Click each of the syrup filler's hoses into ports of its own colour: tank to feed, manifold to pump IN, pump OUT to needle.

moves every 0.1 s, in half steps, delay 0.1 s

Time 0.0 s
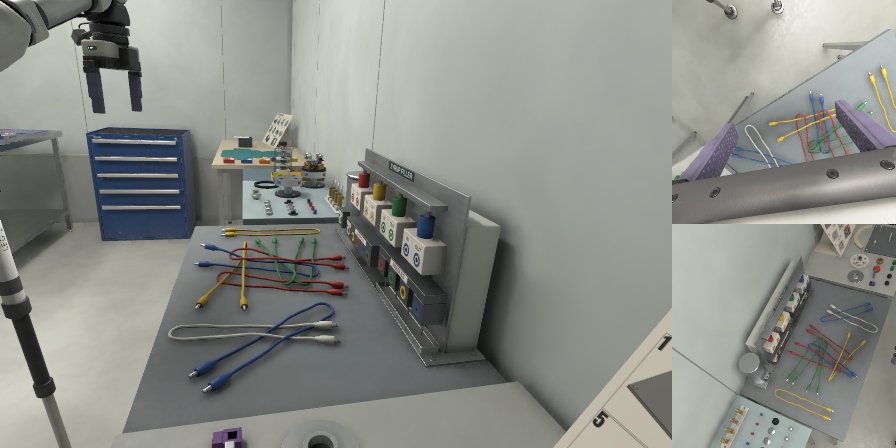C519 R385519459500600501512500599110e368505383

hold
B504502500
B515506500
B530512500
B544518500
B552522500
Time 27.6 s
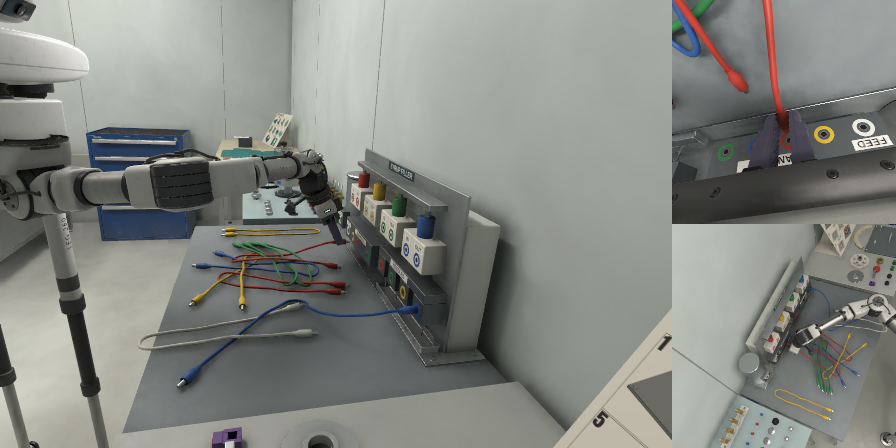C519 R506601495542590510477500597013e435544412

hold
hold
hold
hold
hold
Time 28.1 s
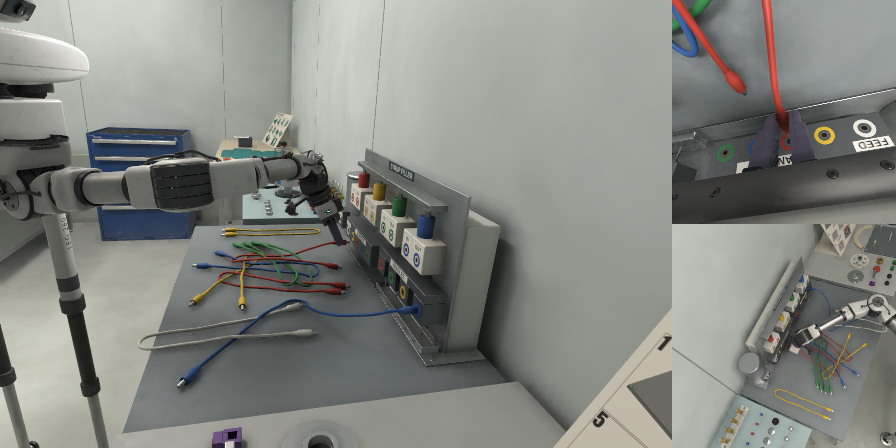C519 R506601495542590510477500597013e435545412

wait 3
R503498500
R506498501
R507498500500500503500
R509498498
R509498498
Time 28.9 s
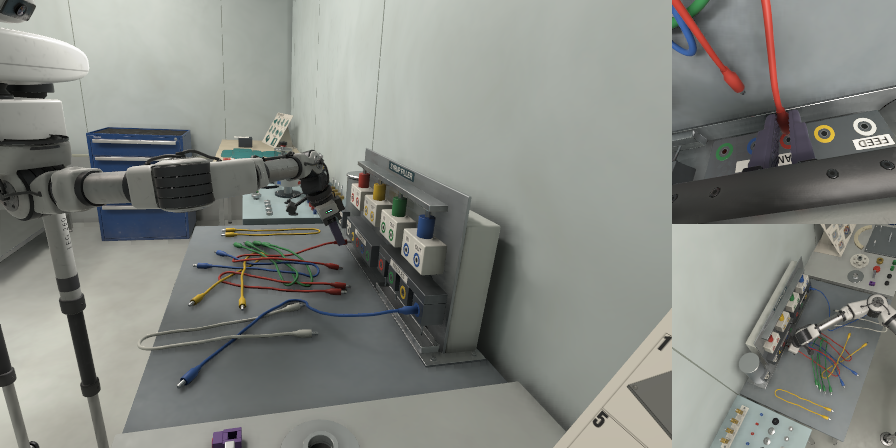C519 R507601495542590510477500597013e435545413

R508498501
R511500501
R511500501
R510502503
R510502503
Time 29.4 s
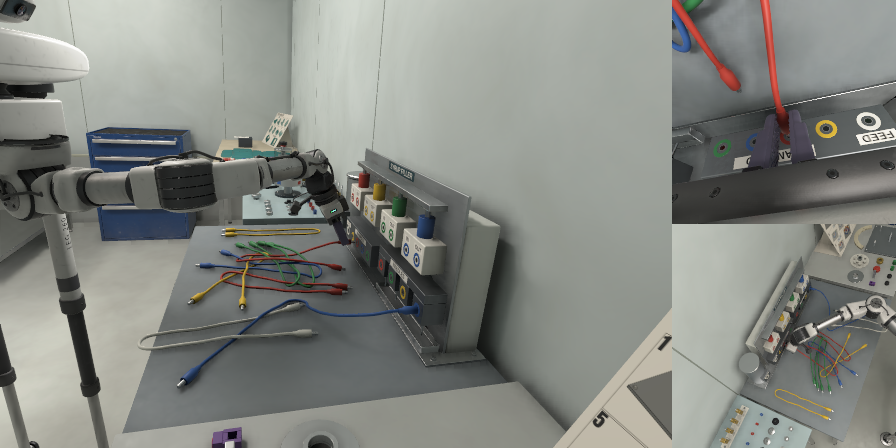C519 R510601495541591510477500597013e436545414

R511504504
R512502503500500497500
R512500503
R514498505
R516498505502500496500
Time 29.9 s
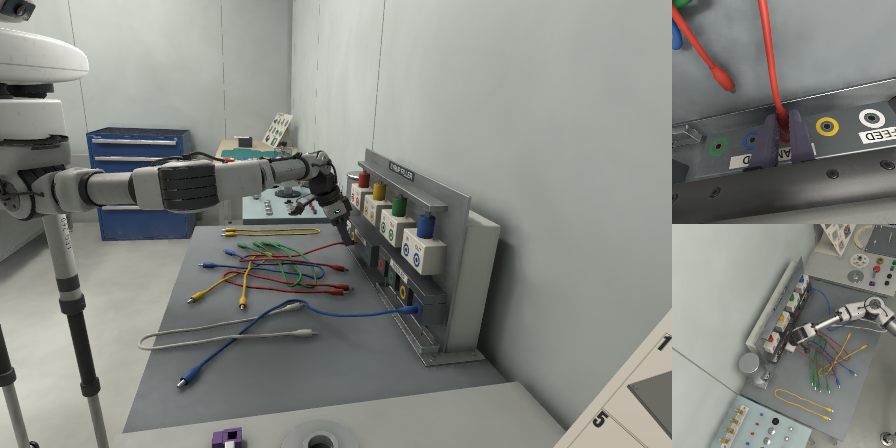C519 R512601496541591509477500597013e436546416

R519498505
R519498505
R522498506502498493500e503496508
R526498508
R529498508503500490500
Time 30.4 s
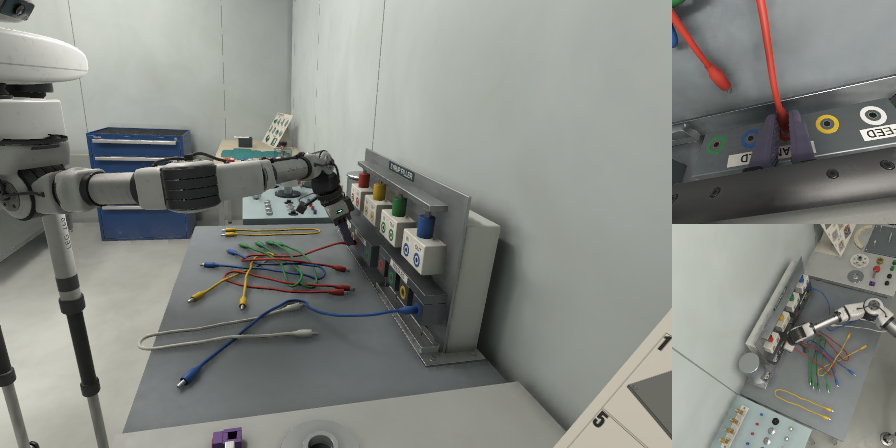C519 R513601496541591509478500597012e437546418

R532498508504500489500
R534498509503498488500
R534498509503498488500
R537498509505500486500
R501504502500500500500
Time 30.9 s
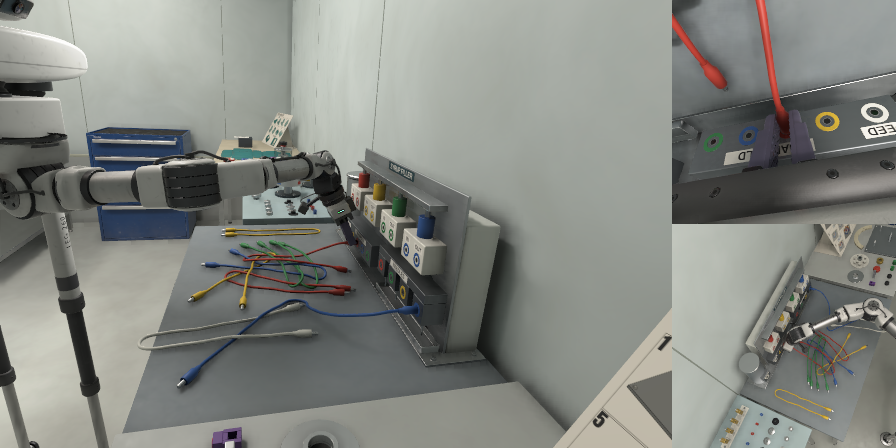C519 R515601496542591509478501597013e437546419

hold
hold
hold
hold
hold
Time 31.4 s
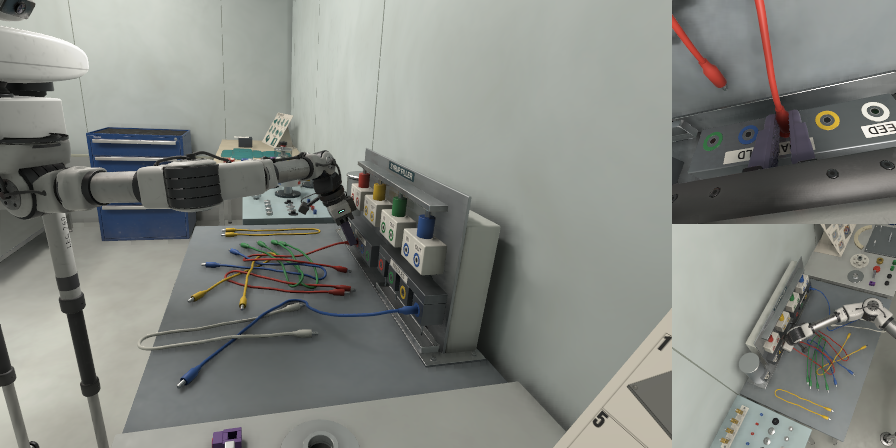C519 R515601496542590508478501598013e437546419

R497504500499500506500
R493504500499498508500
hold
R493504500499500506500
hold
hold
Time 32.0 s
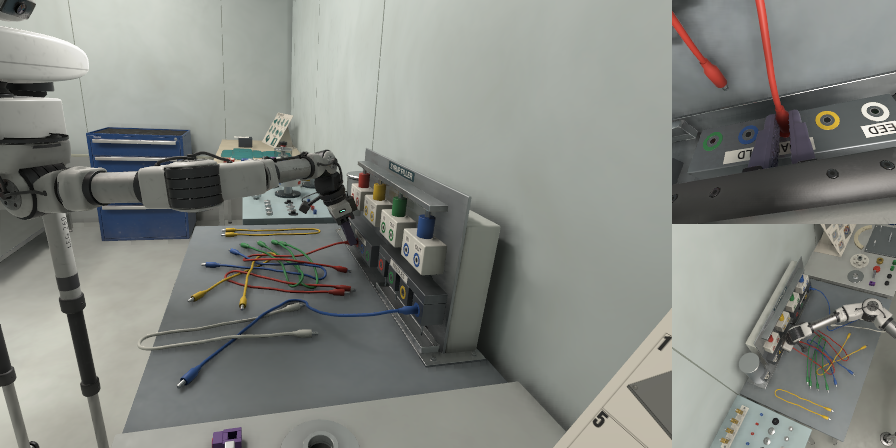C519 R515601496540591508478501597013e437546419

R500500500500500500500
hold
hold
hold
R500500500500500500512
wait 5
R497498500
R492496499500500503500
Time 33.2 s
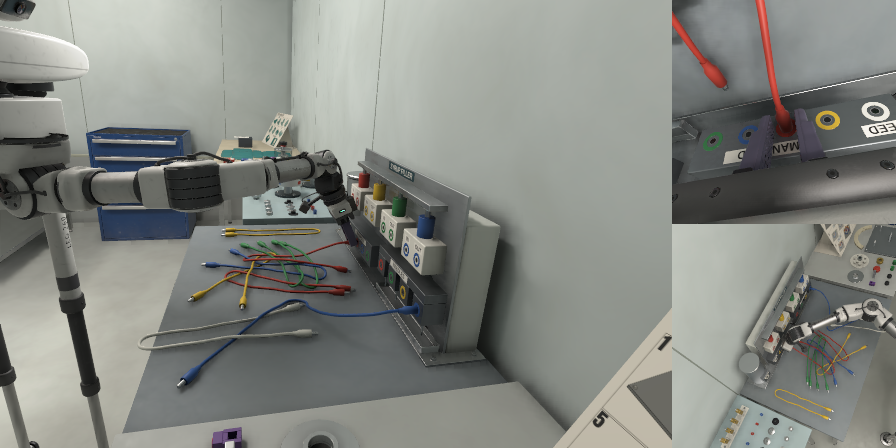C519 R515601496540591508478501597025e437546419

R486490498499498506500
R482480499500494503500
R475472504500488500500
R462466509500476500500
R449470519501462502500e490486470
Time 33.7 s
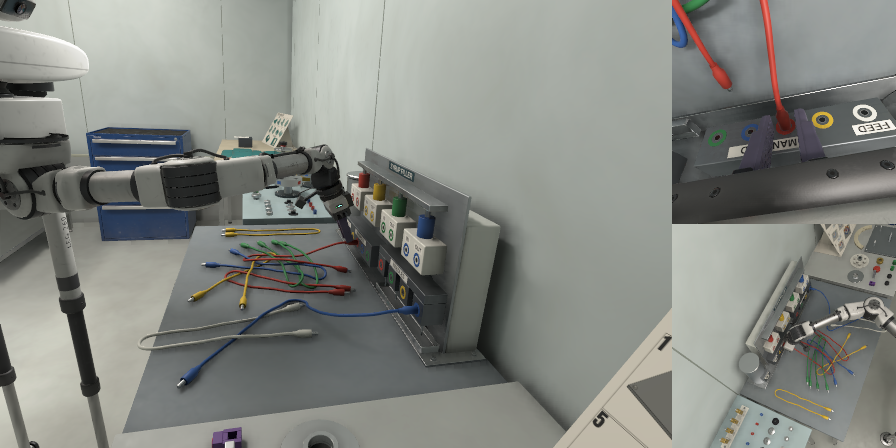C519 R511598496538592510474501596025e436545417

R437478526501446502500
R426488534501434502500
R419496539501424502500e493520470
R417502543502418503500e495528476
R416504544504416502500e500530490
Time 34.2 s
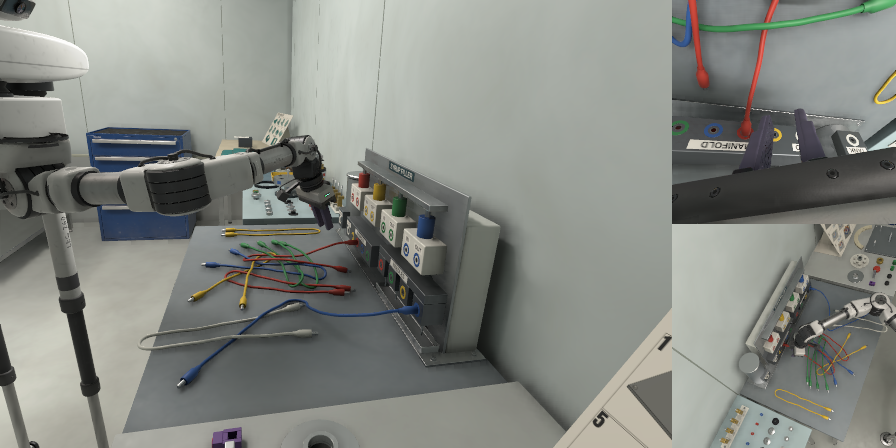C519 R494592504529592528431500572025e434545409

R414506543504416502500e503536498
R414506543503416500500e506532508
R414506543502416503500e511530524
R414506543502416503500e513528533
R416504544502416503500e514530542
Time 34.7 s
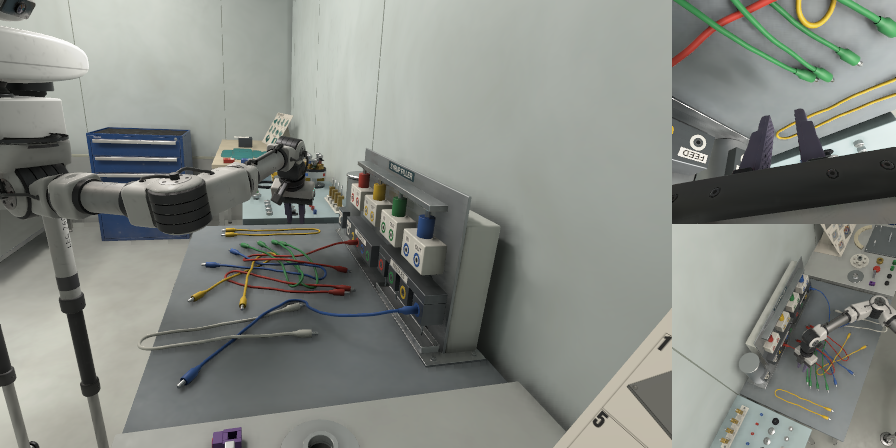C519 R472593515501591542400499506025e435553409

R414502543504416502500e516524551
R414502543504416502500e516518561
R416504542502416503500e515514569
R417504543501416502500e514512580
R416504544501416502500e510510586
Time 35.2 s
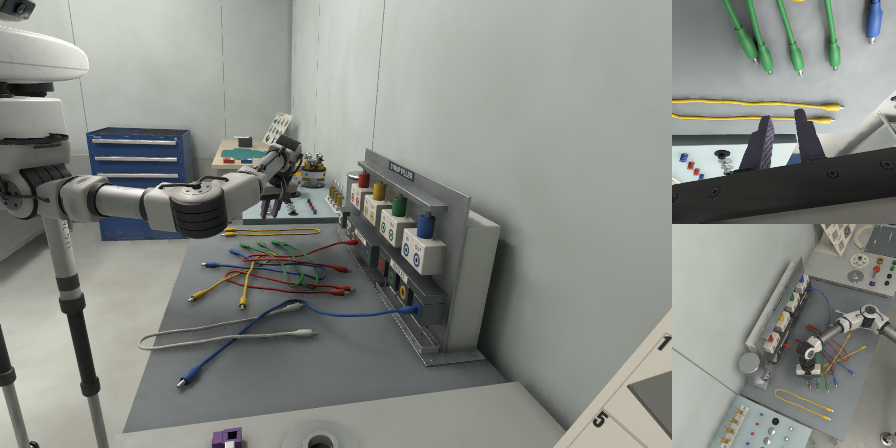C519 R450594526470590533423498436025e439559423

R414504543502416503500e507506591
R416508542502418503500e502506594
R422512540501422502500e497504591
R430518536501430502500e493504586
R442522529501442502500e492502574
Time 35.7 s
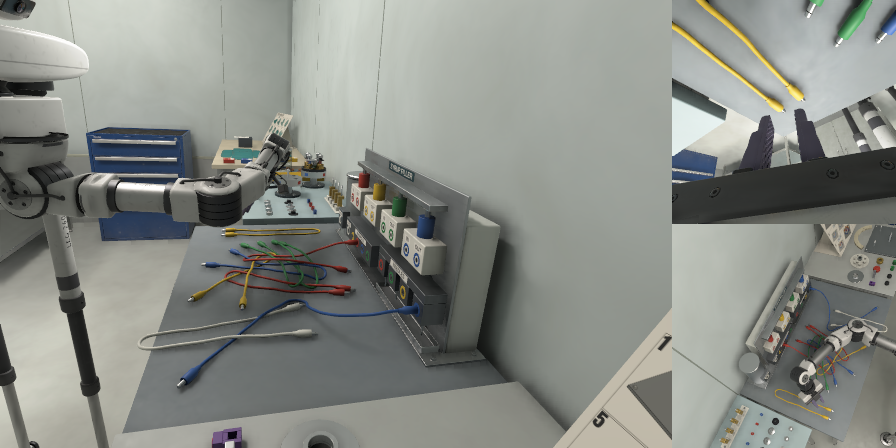C519 R428596537454589506486499401025e440560446

R456522521501456502500e492488549
R471520515500470500500e494480535
R483516508500484500500e496490518
R492514503e499500508
R498506501
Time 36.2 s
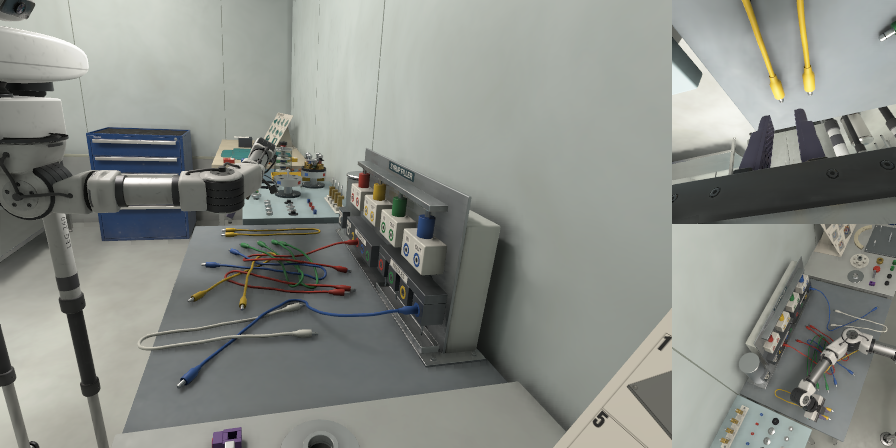C519 R418601542455588489522500403025e438559459

R500502500500500500500
hold
hold
R501508502
R501518502502500499500
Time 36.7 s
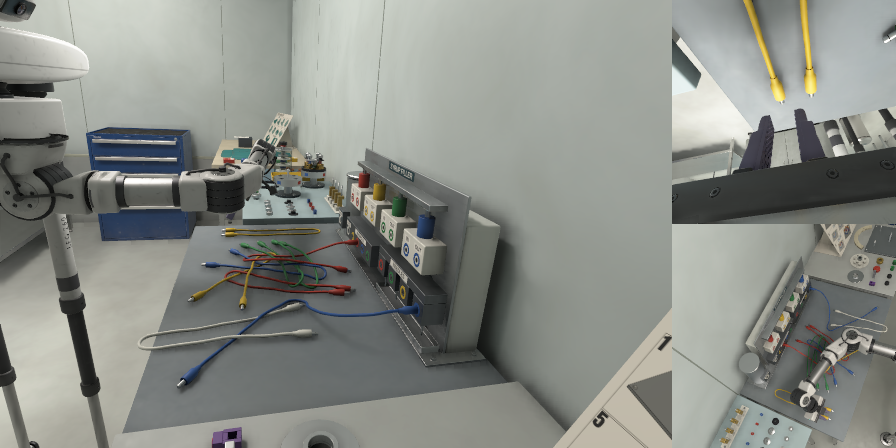C519 R418602542454588489523500403025e438559459

R502534503502500496500
R502542503502500496500
R502542503500500497500
R501534502500500497500
R501524502
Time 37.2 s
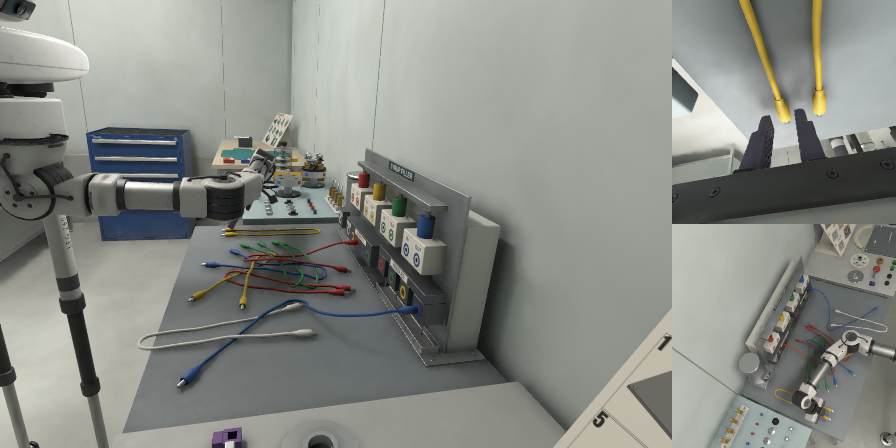C519 R418611543457590490523500403025e438563459

R500514500
hold
R500502500
R500500500500500500475
Re500492497
hold
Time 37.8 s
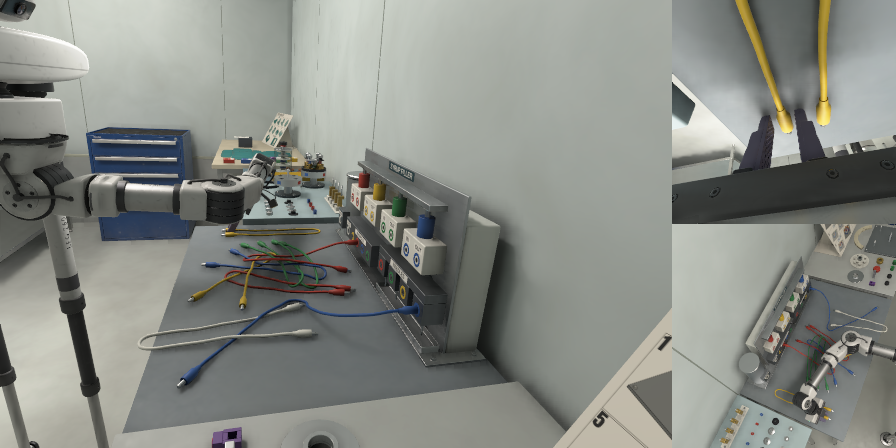C519 R418614543457590490523500403025e438565459

hold
R500502500
hold
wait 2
R500496500
R500488500
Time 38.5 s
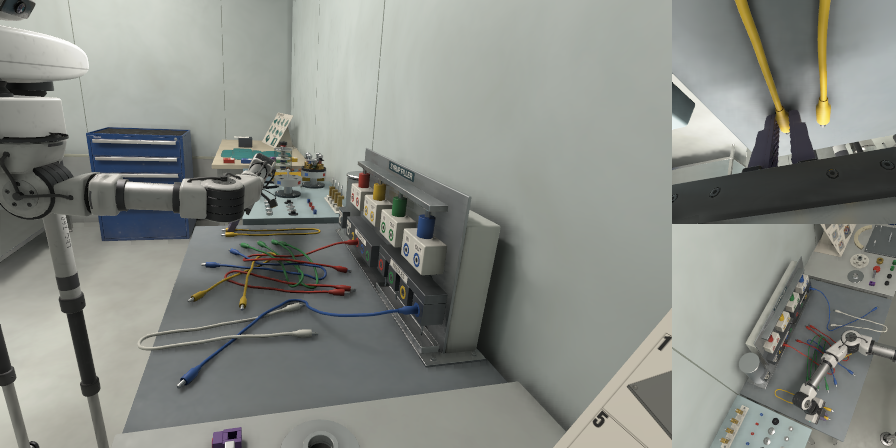C519 R418614543457590490523500403013e438564459

R502474499500502500500
R506464498500506500500
R514454495500516500500
R523450490500524500500e507472472
R532450486500534500500
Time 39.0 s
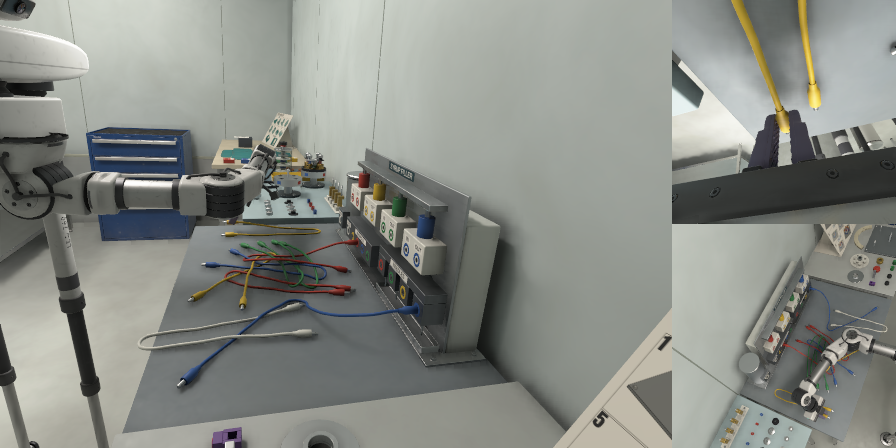C519 R420605542457590493515500401013e438561457

R538456481500544500500
R547466479500554500500
R553478477501560502500e505492431
R556488475501562502500e503492432
R556496475500562500500e499492430
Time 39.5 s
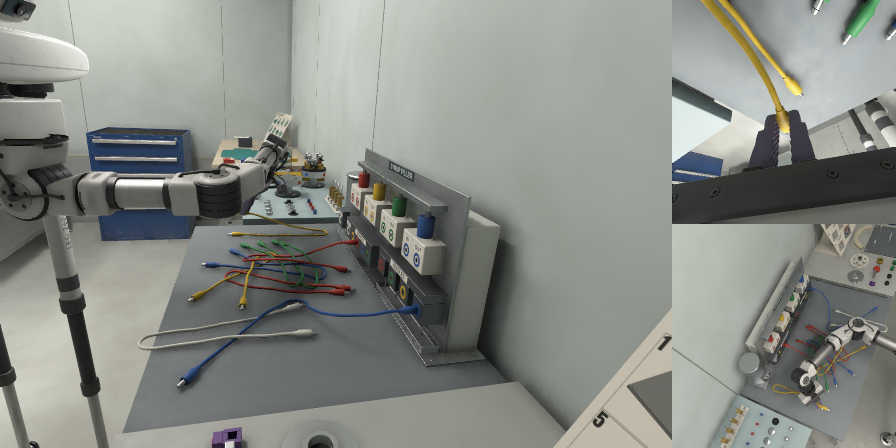C519 R432596537457589513471500404013e440556443

R556498475499562498500
R556498475500562500500
R557498476500562500500
R556500475500562500500e492492443
R556500475500562500500e489482443
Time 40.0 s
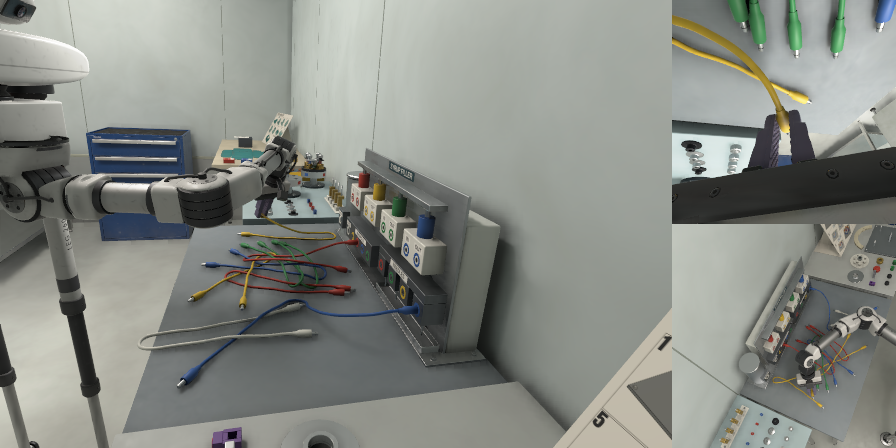C519 R446596531470589533425500434013e439556427

R556498475500562497500
R557500476500562497500
R559498475500562500500
R558498473500562500500e488478464
R558498473500564500500e488468471
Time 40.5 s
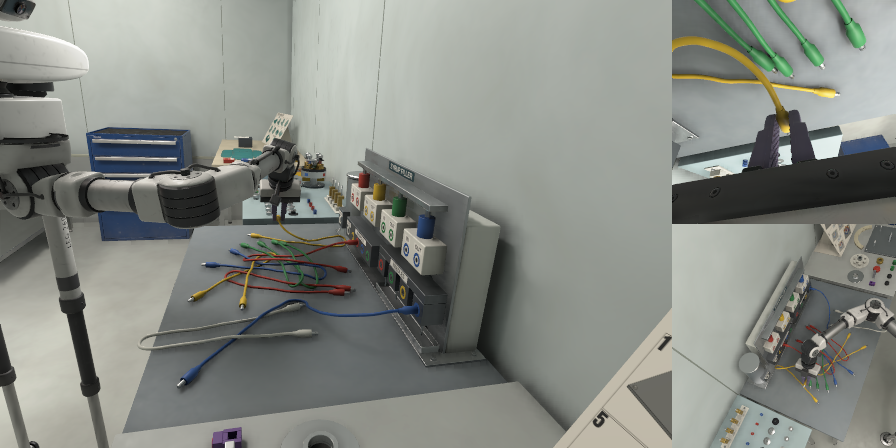C519 R461595524492589544401500484013e436552414

R556498475500564497500e488466474
R556498475499562498500e491470484
R558498473500562500500e492466493
R559498475500564500500
R557496476500564497500
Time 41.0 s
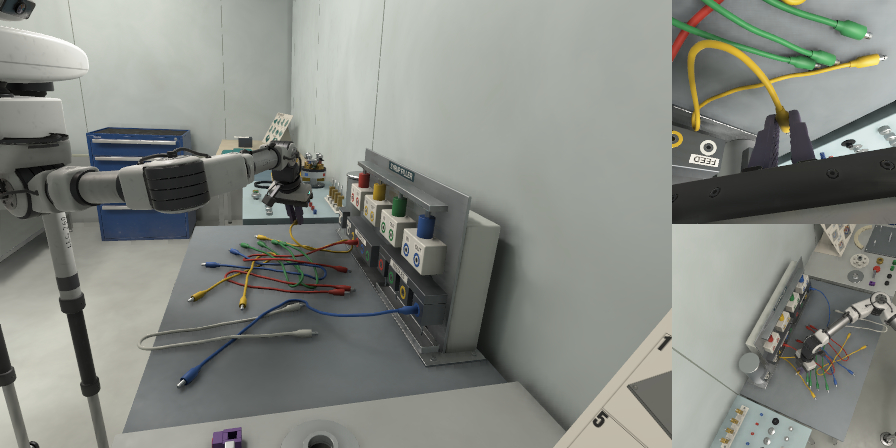C519 R476595517517589542408499539013e434544409

R556496475500564497500
R556496475502562499500
R556496475500562500500e501472524
R556498475500560500500e503474530
R553500477500558497500e504480532
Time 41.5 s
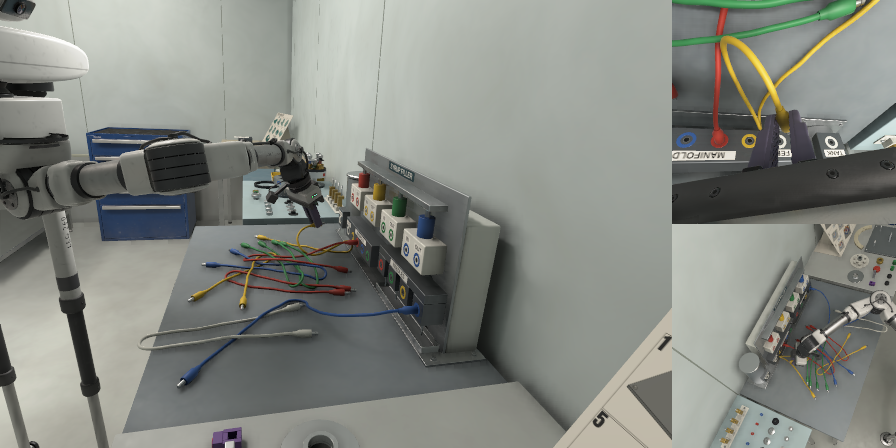C519 R491594511537589526443499582013e433537412

R547506482500548497500e507492532
R542512486499538498500e509500531
R536518490500528500500e508504527
R528522497500518500500e507512520
R520522500500510500500e505512514
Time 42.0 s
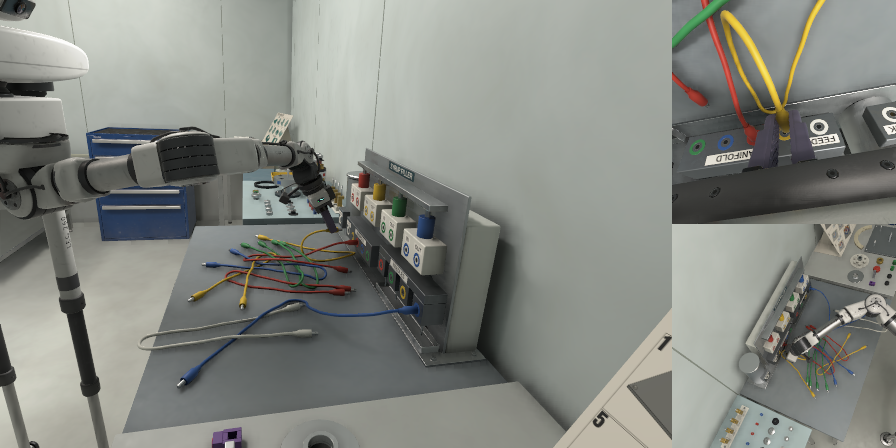C519 R502597507544589512475500597013e435535420

R511520501
R507514502
R504510502
hold
hold
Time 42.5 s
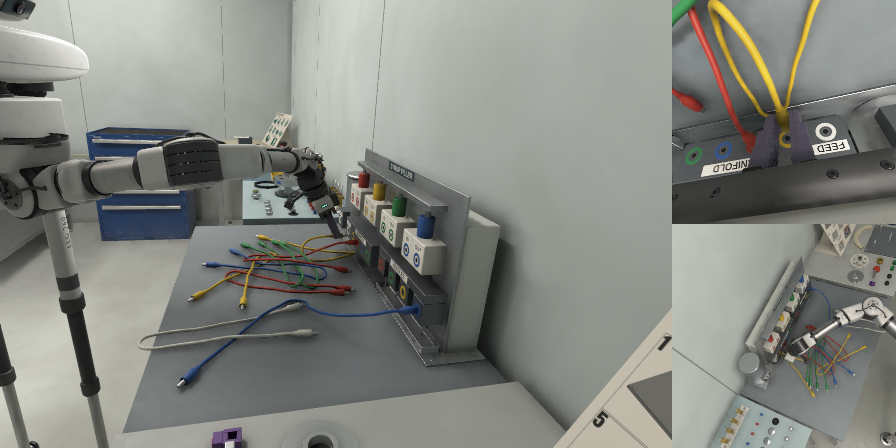C519 R504601507544589510478500597013e436538422

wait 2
R503498498
R506496495
R509496496
R512498499
R511500501
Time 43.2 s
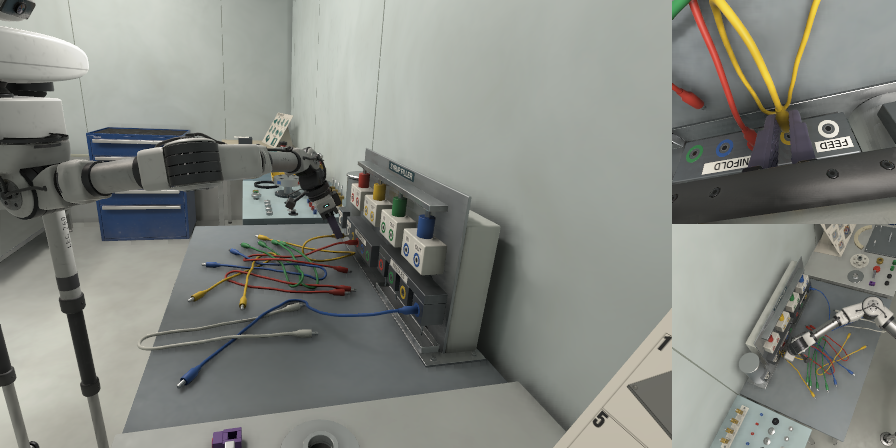C519 R506600507544589510478500597013e436538422

R510502503
R510502503
R511502504
R511502504
R511504501
